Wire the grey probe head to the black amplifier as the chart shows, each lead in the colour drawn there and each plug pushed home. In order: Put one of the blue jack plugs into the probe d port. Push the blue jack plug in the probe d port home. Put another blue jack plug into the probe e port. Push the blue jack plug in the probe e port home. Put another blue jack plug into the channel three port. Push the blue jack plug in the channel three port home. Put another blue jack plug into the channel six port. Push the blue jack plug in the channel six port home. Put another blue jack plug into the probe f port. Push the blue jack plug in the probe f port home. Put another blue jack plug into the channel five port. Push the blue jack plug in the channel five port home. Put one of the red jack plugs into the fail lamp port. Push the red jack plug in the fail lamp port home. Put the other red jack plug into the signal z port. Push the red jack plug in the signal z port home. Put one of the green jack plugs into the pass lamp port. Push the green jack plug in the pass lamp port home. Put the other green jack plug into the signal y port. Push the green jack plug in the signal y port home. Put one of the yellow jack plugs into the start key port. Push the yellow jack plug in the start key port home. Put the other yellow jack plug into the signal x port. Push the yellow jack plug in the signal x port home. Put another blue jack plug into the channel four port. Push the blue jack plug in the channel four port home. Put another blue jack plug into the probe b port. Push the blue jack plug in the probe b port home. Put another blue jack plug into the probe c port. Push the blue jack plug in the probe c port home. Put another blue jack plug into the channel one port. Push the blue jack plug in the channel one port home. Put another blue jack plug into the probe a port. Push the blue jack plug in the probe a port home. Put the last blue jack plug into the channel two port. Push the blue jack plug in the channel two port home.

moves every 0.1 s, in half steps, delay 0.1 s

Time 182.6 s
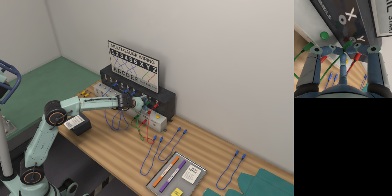C540 R491757539548564559587462470009t500490633i514508632m491506633e382701466

Rt500509493i487492491m513492489
Rt500506496i491495495m509495494
Rt500503498i496498499m505497497
hold
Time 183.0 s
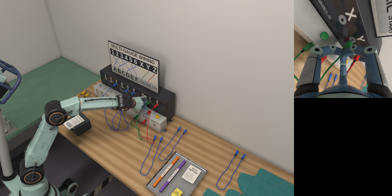C540 R491757539548564559587462470002t500492632i507504628m492505632e382701466

hold
R500498502
R503498504
R505498505
R506500509
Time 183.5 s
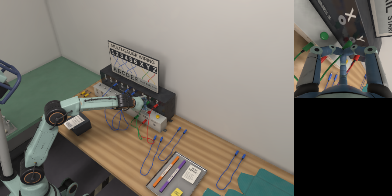C540 R491756539548564559587462470003t500491632i508505630m492505632e383701466

R508500511t500504498m506496497
R509502512t500505498i499499499m506496496
R511504514
R512504516t500506497i498499499m508495495
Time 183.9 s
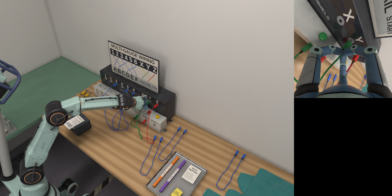C540 R492756540548564559587462470002t500491632i507504628m491505632e384702467

R512504518
R512504516t500507496i498498499m510495494
R511502514
R511502514t500508496i497498498m511494493
